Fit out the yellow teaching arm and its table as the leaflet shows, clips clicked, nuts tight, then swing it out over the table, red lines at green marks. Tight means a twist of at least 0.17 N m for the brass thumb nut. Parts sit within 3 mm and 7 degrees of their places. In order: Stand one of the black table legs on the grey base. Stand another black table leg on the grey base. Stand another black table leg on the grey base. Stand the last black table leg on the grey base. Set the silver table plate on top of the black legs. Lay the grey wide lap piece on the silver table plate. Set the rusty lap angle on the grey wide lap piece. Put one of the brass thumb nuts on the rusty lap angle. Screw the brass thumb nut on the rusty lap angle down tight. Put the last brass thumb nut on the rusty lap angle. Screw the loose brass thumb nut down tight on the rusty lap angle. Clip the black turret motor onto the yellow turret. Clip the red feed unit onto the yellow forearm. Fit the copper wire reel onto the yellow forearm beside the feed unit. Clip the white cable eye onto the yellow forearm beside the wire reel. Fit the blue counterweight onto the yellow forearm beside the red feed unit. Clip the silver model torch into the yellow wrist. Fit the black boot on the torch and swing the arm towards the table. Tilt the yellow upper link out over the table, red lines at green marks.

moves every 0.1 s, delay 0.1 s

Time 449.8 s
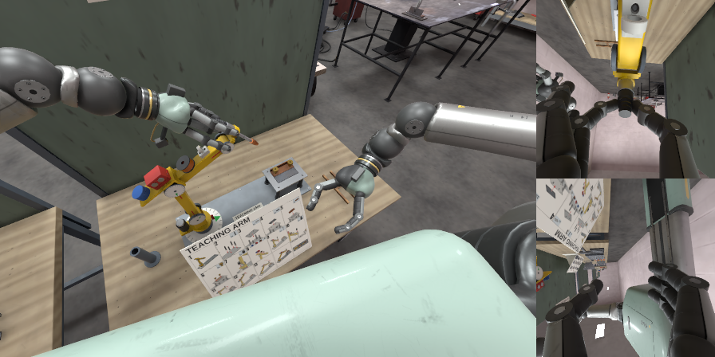C557 R534614294436542436569497428066t500457645i523541647m500541647r477541646e631552288 L464585349569559541450500586013t500516644i523422645m500484646r477423645e365549262

L485496489504501493500e489511479
Re499497503 L485497489504500493500
L486497490504500493500
L489497492503500495500
L493499494502500497500
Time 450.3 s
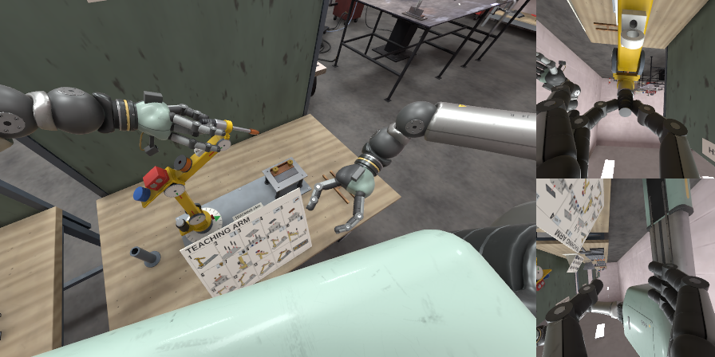C557 R534614294436542436569497428066t500457645i523541647m500541647r477541646e631552288 L458582346577545545450499587013t500515644i523422645m500485646r477423645e359554250

hold
hold
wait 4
L500500498t500486494m500521491
L501499499t500499500m500501500
Lt500501500m500499500
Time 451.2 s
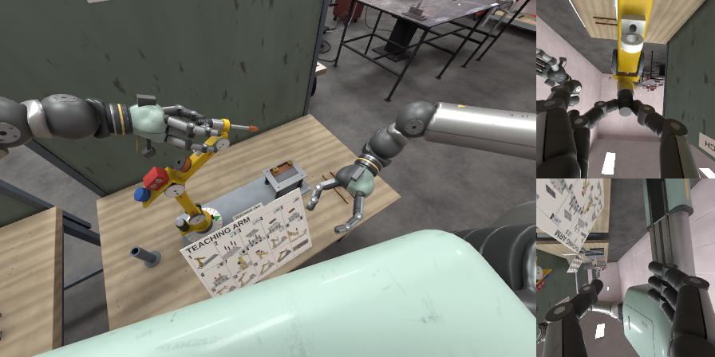C557 R534614294436542436569497428066t500457645i523541647m500541647r477541646e631552288 L457582345578542546450499587014t500516644i523422645m500484646r477423645e358555247

hold
Lt500501499
L500498498t500501500i500498499m500500499r500498499
L497497496t500505500i500496498m500496500r500495498
L493494494t500511500i500487493m500490500r500486493
